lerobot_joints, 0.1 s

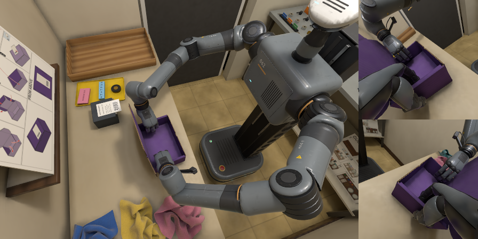R joints 55 38 -49 81 88 -81 -58, 598 -97 36, 4 -17 -98, -20 96 -18, 4, tips 16 39 123, 25 60 124, 6 59 124, -13 56 120. L joints 94 56 -128 83 -6 37 81, 579 122 38, 0 -1 -100, -11 99 -1, 26, tips 17 -25 124, 25 -68 125, 6 -67 124, -14 -68 121. Torso joints 608. Base. Camera 617 345 857, -17 -46 -87, -96 29 4
{"right_j1.pos": 55.1, "right_j2.pos": 38.4, "right_j3.pos": -48.8, "right_j4.pos": 81.4, "right_j5.pos": 87.6, "right_j6.pos": -81.1, "right_j7.pos": -57.9, "right_grip.pos": 5, "right_thumb_x.pos": 16.0, "right_thumb_y.pos": 38.8, "right_thumb_z.pos": 122.6, "right_index_x.pos": 24.7, "right_index_y.pos": 60.0, "right_index_z.pos": 124.0, "right_middle_x.pos": 5.6, "right_middle_y.pos": 59.4, "right_middle_z.pos": 123.7, "right_ring_x.pos": -13.4, "right_ring_y.pos": 55.9, "right_ring_z.pos": 120.1, "left_j1.pos": 94.2, "left_j2.pos": 56.2, "left_j3.pos": -127.6, "left_j4.pos": 82.7, "left_j5.pos": -6.3, "left_j6.pos": 37.0, "left_j7.pos": 80.8, "left_grip.pos": 27, "left_thumb_x.pos": 16.5, "left_thumb_y.pos": -25.0, "left_thumb_z.pos": 123.6, "left_index_x.pos": 25.4, "left_index_y.pos": -68.0, "left_index_z.pos": 124.8, "left_middle_x.pos": 5.6, "left_middle_y.pos": -67.3, "left_middle_z.pos": 124.0, "left_ring_x.pos": -14.5, "left_ring_y.pos": -68.3, "left_ring_z.pos": 121.1, "t1.pos": 608.2, "forward.pos": 0.0, "left.pos": 0.0, "turn_left.pos": 0.0}

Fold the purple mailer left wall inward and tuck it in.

{"right_j1.pos": 55.3, "right_j2.pos": 38.2, "right_j3.pos": -48.9, "right_j4.pos": 81.1, "right_j5.pos": 87.6, "right_j6.pos": -81.3, "right_j7.pos": -58.0, "right_grip.pos": 0, "right_thumb_x.pos": 17.7, "right_thumb_y.pos": 66.3, "right_thumb_z.pos": 109.2, "right_index_x.pos": 23.6, "right_index_y.pos": 42.3, "right_index_z.pos": 116.7, "right_middle_x.pos": 5.6, "right_middle_y.pos": 57.5, "right_middle_z.pos": 123.3, "right_ring_x.pos": -13.3, "right_ring_y.pos": 52.1, "right_ring_z.pos": 118.9, "left_j1.pos": 94.5, "left_j2.pos": 54.0, "left_j3.pos": -128.1, "left_j4.pos": 79.3, "left_j5.pos": -6.4, "left_j6.pos": 39.6, "left_j7.pos": 80.6, "left_grip.pos": 27, "left_thumb_x.pos": 16.5, "left_thumb_y.pos": -25.2, "left_thumb_z.pos": 123.6, "left_index_x.pos": 25.2, "left_index_y.pos": -68.1, "left_index_z.pos": 124.8, "left_middle_x.pos": 5.6, "left_middle_y.pos": -67.5, "left_middle_z.pos": 124.1, "left_ring_x.pos": -14.9, "left_ring_y.pos": -68.4, "left_ring_z.pos": 121.1, "t1.pos": 608.2, "forward.pos": 0.1, "left.pos": 0.0, "turn_left.pos": 0.0}
